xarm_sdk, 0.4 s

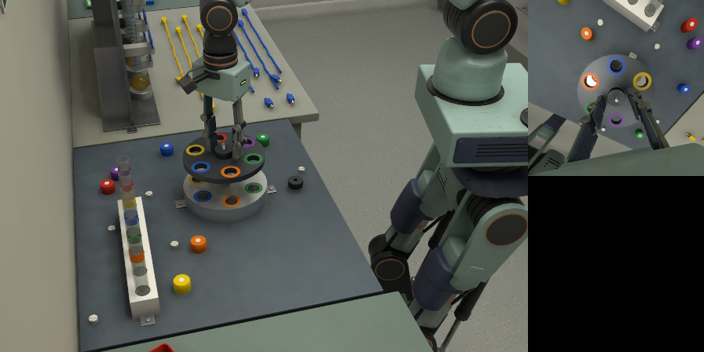R 514 46 136, 0 0 -100, 85 -53 0, 48. Camera 463 1125 853, -2 -80 -59, -100 3 -1
arm.set_servo_cartesian([514.1, 46.4, 136.3, 179.9, -0.3, 58.2])
arm.set_gripper_position(298)

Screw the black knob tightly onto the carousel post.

arm.set_servo_cartesian([490.5, 41.6, 174.3, 179.9, -0.3, 68.5])
